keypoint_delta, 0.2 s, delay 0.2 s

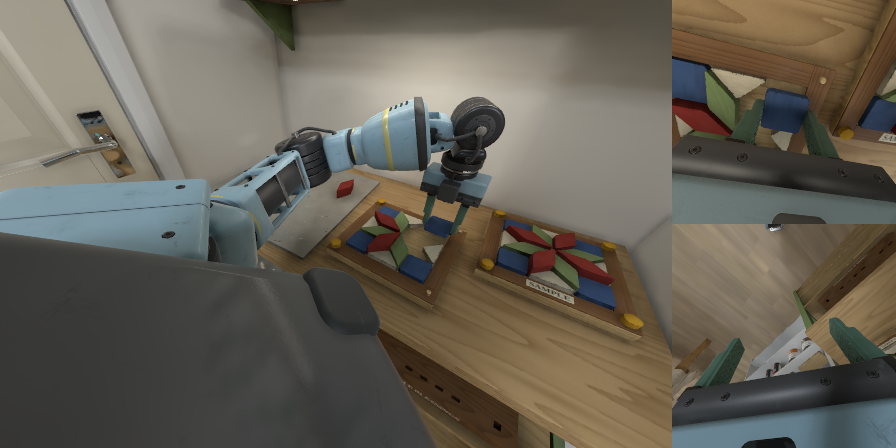R 292 139 -111, 0 100 0, -37 0 93, 110. L 231 317 399, 1 100 0, 80 -1 -60, 50. Base. Head 68 39. Camera 1201, 0 63 78, 100 0 0

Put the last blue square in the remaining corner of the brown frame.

R500500500 L500520502492501505508501493 B500500500 E499500
